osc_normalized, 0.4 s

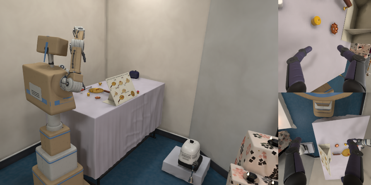R 283 34 1421, 0 0 -100, 0 100 0, 126, tips 0 -74 146, 0 74 147. L 508 356 1018, 45 -48 -75, 33 -70 64, 72, tips 0 44 146, 0 -44 146. Base. Camera -725 -1488 1765, 73 60 -33, 66 -75 6

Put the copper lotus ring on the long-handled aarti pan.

[0.000, 0.000, 0.000, 0.000, 0.000, 0.000, -1.00, 0.000, 0.000, 0.000, 0.000, 0.000, 0.000, 0.316, -0.450, -0.057, 0.482, -0.021, -0.178, -0.13, 0.000, 0.000, 0.000, 0.000, 0.000, 0.000, 0.000, 0.000, 0.000]
